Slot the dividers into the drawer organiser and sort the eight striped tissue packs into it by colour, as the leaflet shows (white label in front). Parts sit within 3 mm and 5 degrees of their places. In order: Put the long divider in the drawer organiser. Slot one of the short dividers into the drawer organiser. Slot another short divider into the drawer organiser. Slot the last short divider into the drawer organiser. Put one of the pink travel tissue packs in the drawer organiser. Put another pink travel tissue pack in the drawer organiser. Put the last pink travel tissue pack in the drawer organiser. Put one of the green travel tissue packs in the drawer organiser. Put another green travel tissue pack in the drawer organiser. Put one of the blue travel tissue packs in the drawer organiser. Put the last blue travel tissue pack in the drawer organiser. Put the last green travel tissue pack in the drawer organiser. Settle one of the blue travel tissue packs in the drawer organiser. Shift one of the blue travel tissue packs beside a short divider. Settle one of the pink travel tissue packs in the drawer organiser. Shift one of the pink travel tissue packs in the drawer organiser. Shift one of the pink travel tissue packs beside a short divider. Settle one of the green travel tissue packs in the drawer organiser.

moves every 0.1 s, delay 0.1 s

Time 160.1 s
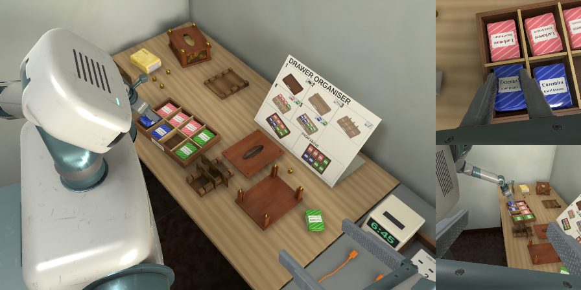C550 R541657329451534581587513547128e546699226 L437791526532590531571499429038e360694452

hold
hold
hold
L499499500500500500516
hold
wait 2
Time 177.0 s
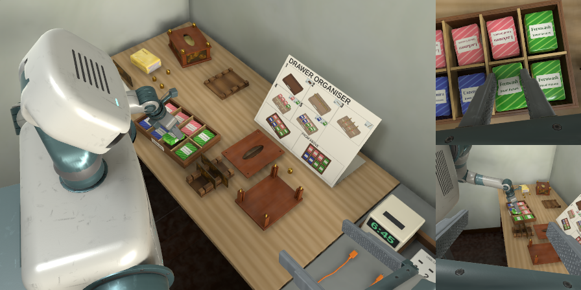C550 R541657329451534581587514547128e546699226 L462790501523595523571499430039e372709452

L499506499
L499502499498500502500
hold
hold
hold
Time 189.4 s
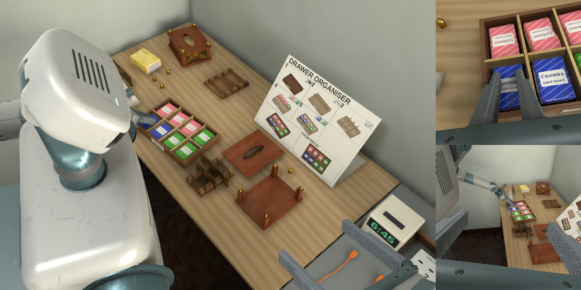C550 R541657329451534581587513547128e546699226 L436794524548574547570500429024e356702436

L500499501
L500498500
L500489500
L501479501
L508473508
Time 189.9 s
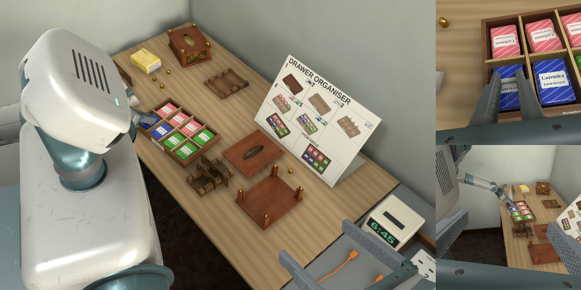C550 R541657329451534581587513547128e546699226 L436792524547574548571500430024e355702435

L517475517
L529485529500501500500
L536496537500502500500
L534506535
L525511527
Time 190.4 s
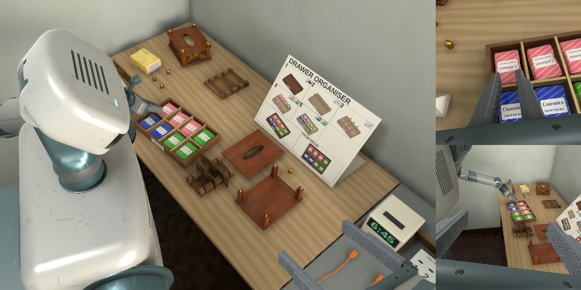C550 R540657329451534581587513547128e546699226 L444785533547574547571500429024e360702443

L513509514
L505503505
hold
hold
hold
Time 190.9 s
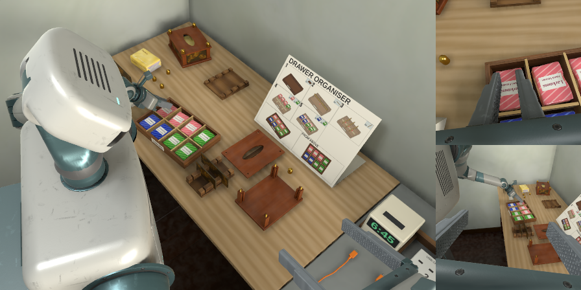C550 R540657329451534581587513547128e546699226 L451788540548574547570500429024e366704451

L500505499
L500511499
L500515499
L499514500
L499509500
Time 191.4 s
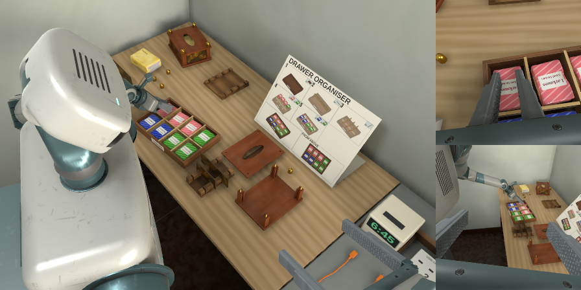C550 R541657329451534581587513547128e546699226 L452792540548574547570500429024e368706451

hold
L500500500
L500499500
L501499501500499500500
hold
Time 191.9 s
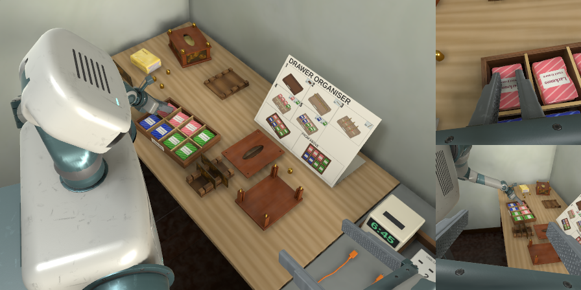C550 R541657329451534581587513547128e546699226 L452794540548574547570500429024e369706451

L501499501
L500498500
L499490500
L500480498
L505475493500498500500
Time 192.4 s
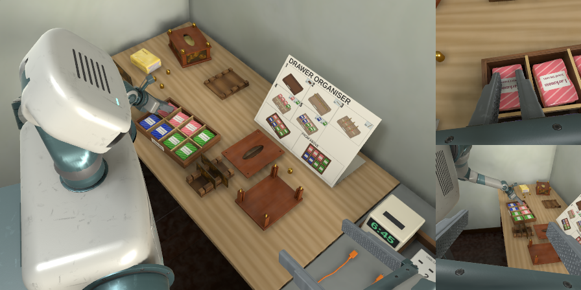C550 R541657329451534581587513547128e546699226 L452793541547574547571500429024e369707451

L513476485500496500500
L523485474500493499500
L529495468501492499500
L527505469501492500500
L521509476501494500500
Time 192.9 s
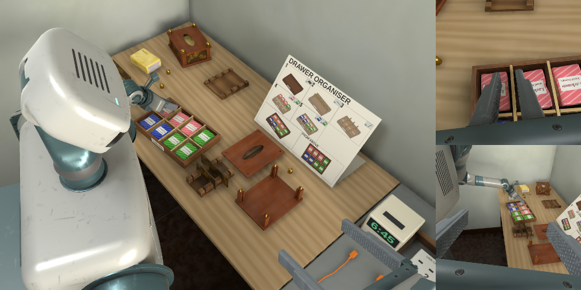C550 R540657329451534581587513547128e546699226 L459785533544574550575500434024e370714442

L512508486
hold
hold
hold
hold
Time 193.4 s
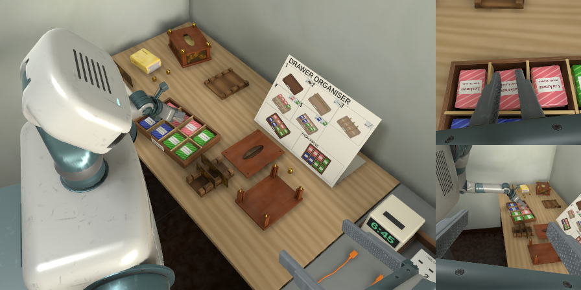C550 R541657329451534581587513547128e546699226 L464788527541574553579500438024e375723434

L499504500
L499510500499499500500
L499514500
L499514500
hold
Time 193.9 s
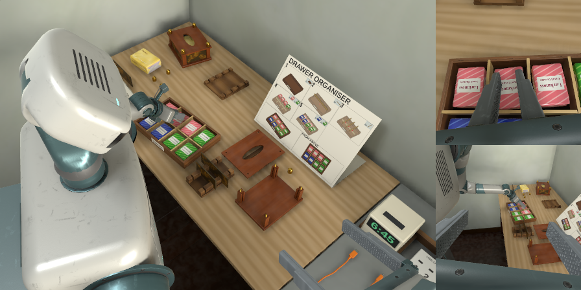C550 R541657329451534581587513547128e546699226 L464791527541574553579500439024e376724434

L499504499
L499500499500501500500
L499500499500502500500
L499500500
L499500500500502500500
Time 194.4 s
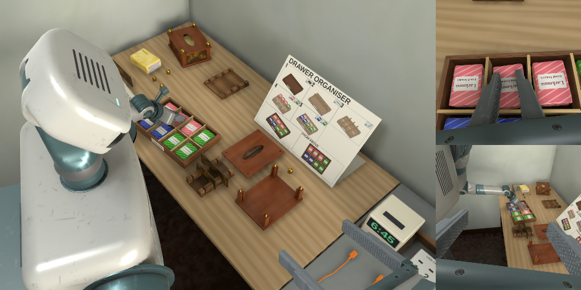C550 R541657329451534581587513547128e546699226 L464793527542574552578500438024e377724434

L500500501500502500500
L500499501500503500500
L500499500500503500500
L499499500
L499500500500502500500
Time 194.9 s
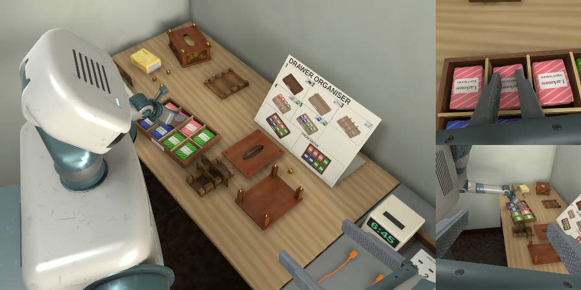C550 R541657329451534581587513547128e546699226 L464793528543574551576500435024e376722436

L499499500500502500500
L500499500500503500500
L500499500500503500500
hold
L499500501500502500500
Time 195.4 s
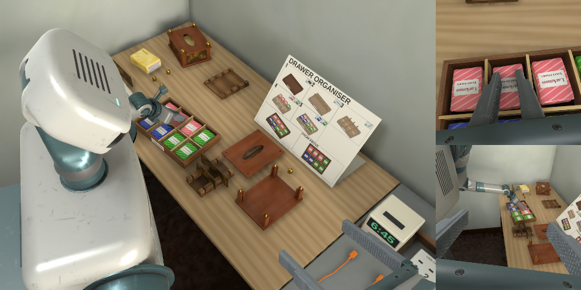C550 R541657329451534581587513547128e546699226 L464793528545575549574500432024e374720439

L500499501500503500500
hold
L500499500500503499500
hold
L499500500500503500500
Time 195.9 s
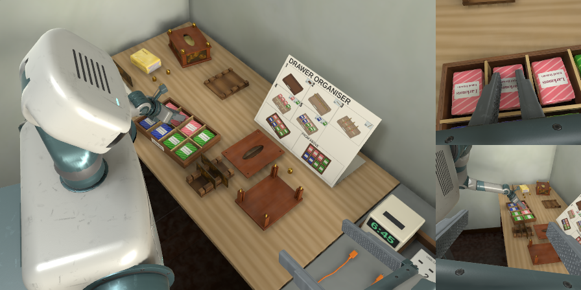C550 R541657329451534581587513547128e546699226 L465793528547574548572500430024e373718441

hold
hold
L500498500
L499489500
L501480498
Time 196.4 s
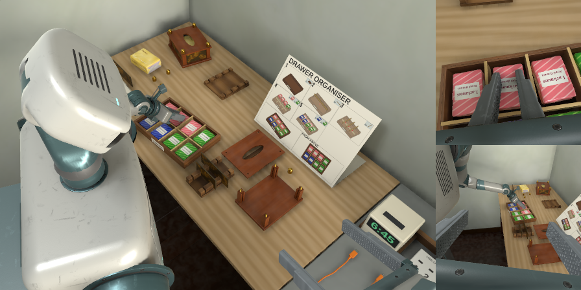C550 R541657329451534581587513547128e546699226 L465793528548575546570500428024e372716443

L506475493500499500500
L513476486500497500500
L522485477500495500500
L530495471500494500500
L529505472500494500500
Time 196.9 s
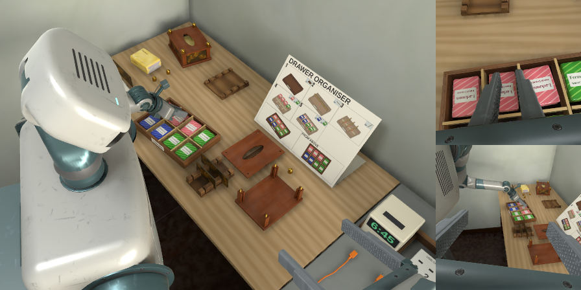C550 R540657329451534581587513547128e546699226 L470785523546575548572500431024e374721437

L523509478500495499500
L512508487
hold
L500501499
L499500500500500500500
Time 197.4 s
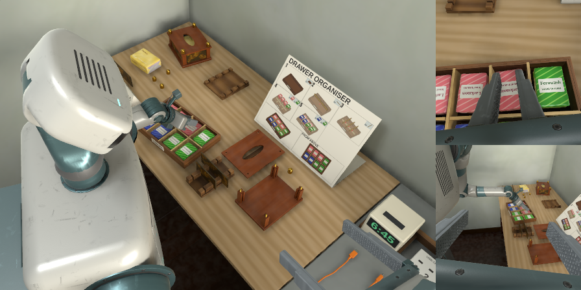C550 R541657329451534581587513547128e546699226 L477788516544574550576499435024e380728430

hold
hold
L499504499
L499510499501500500500
L499515500
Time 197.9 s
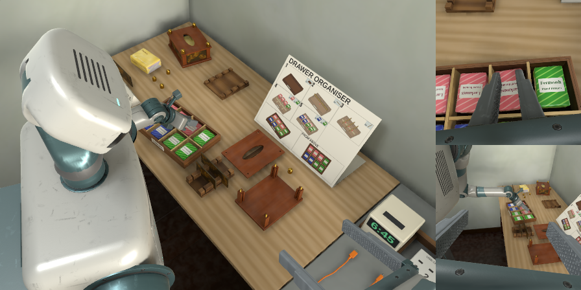C550 R541657329451534581587513547128e546699226 L477789516544574551576500435024e381729430

L499514500
L499509500
hold
hold
L499500499500501501500
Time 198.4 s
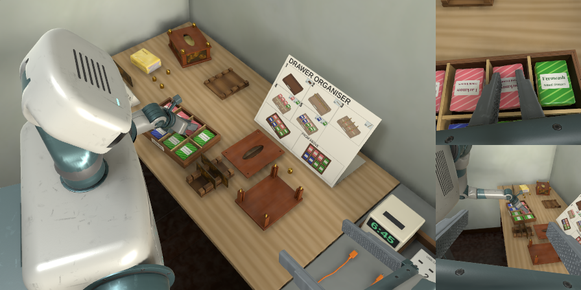C550 R541657329451534581587513547128e546699226 L477793516544574551576500435024e382730429

L499500499500502501500
L499499500500503500500
L499499500
L499499499500502500500
L499500499500502500500
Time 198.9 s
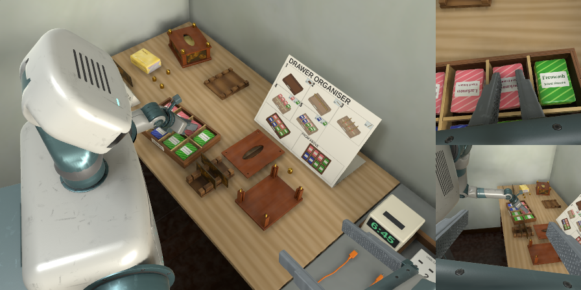C550 R541657329451534581587513547128e546699226 L477793516545574550574500433024e381729430

L499500499500503500500
L499500499500503500500
L499499499500503500500
hold
L499499499500502500500
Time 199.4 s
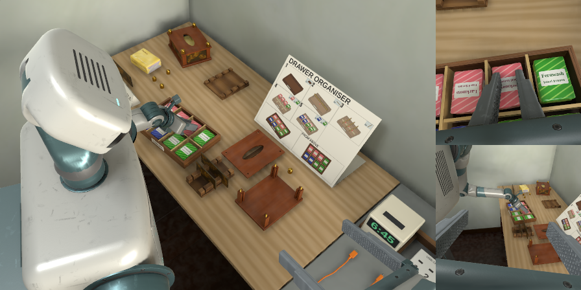C550 R541657329451534581587513547128e546699226 L477793516547574548571501430024e379727432

hold
L500498499
L500490499
L501481499
L505475494
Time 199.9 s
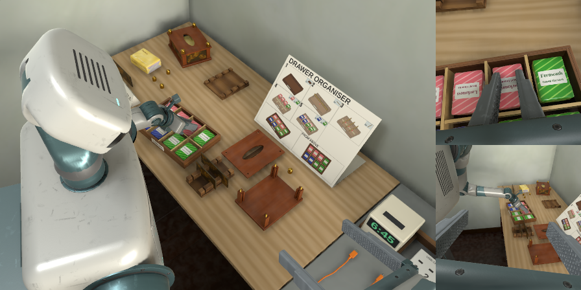C550 R541657329451534581587513547128e546699226 L477792515547574548570501429024e378726433

L513476488
L524486478
L532496471500499500500
L531505472
L523509478
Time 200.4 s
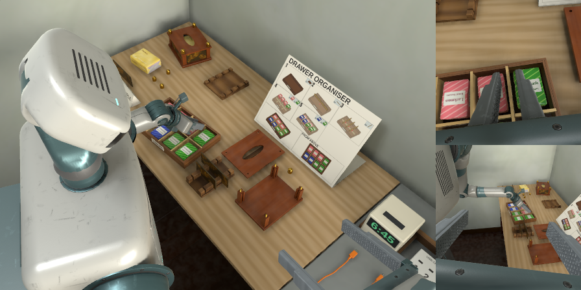C550 R541657329451534581587513547128e546699226 L487786506547574548571500430024e384731429

L512507488
hold
L500501499
hold
hold
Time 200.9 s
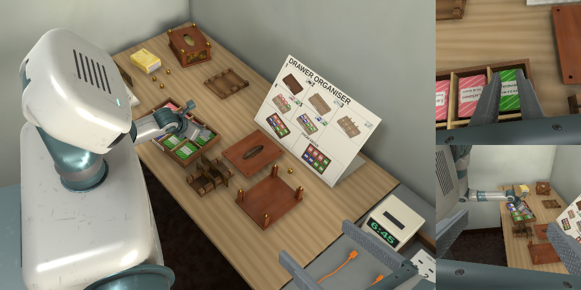C550 R540657329451534581587513547128e546699226 L490788503547574548571501430024e386734426

L500505500
L499510500
L499514500500500499500
L498514500
L499509499
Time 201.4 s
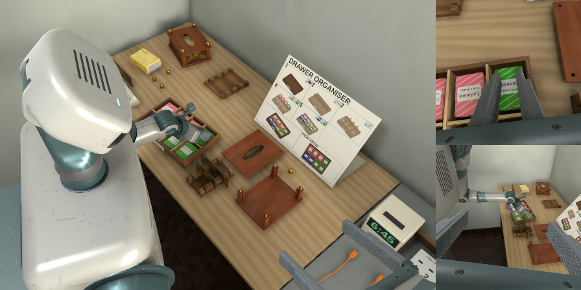C550 R541657329451534581587513547128e546699226 L490792504547574548571500430024e387734425

hold
L499501498
L497500498
hold
L498498499
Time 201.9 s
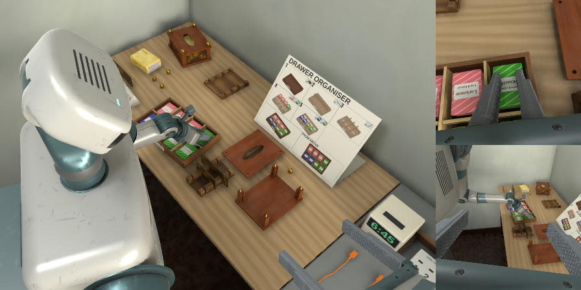C550 R541657329451534581587513547128e546699226 L490794503547574548571500430024e387735424

L499490499
L498481500499500500512
L493473499
L486469498500500500531
L474467496
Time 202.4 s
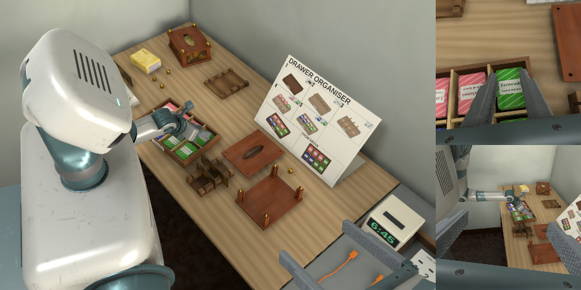C550 R541657329451534581587513547128e546699226 L489787503547574547571500430050e385733426

L463465495500500500530
L452466493
L447469492500500500530
L445474492
L444478492500500500505
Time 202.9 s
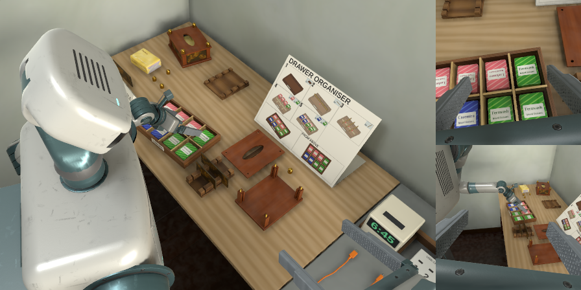C550 R540657329451534581587513547128e546699226 L471773500547574547571500430124e369722424

L444485492
L446492492
L456501494
L469506496
L483507498
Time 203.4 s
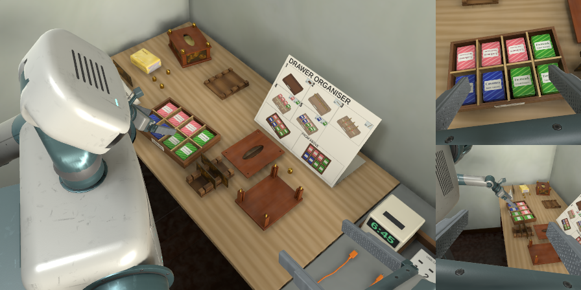C550 R540657329451534581587513547128e546699226 L448769497547575547571500430128e350703415

hold
hold
hold
L499500499
hold
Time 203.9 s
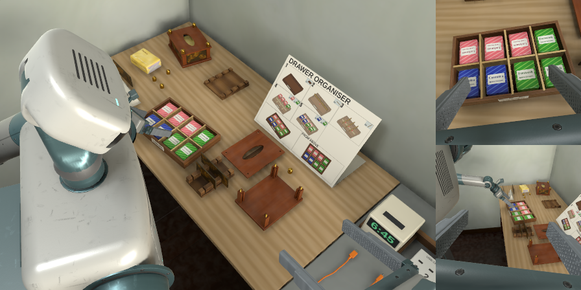C550 R541657329451534581587513547128e546699226 L446771497547575547571500430128e349703414

hold
hold
L499500499
hold
hold
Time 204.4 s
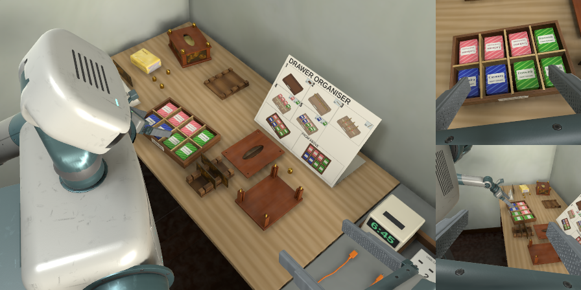C550 R541657329451534581587513547128e546699226 L446771497547575547571500430128e349703414

done
